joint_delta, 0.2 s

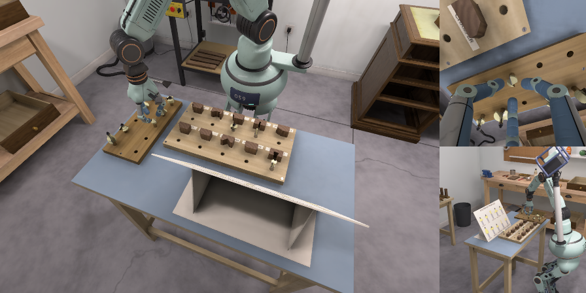R joints 31 24 102 7 45 16, 405 -253 63, 0 0 -100, 62 -79 0, 32, tips 0 -24 147, 21 12 147, -21 12 147. Torso joints 215. Base. Camera 845 191 612, -57 -23 -79, -36 93 -1

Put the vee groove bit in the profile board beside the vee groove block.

R498510502501488501501i501500500m500500500 B500500500
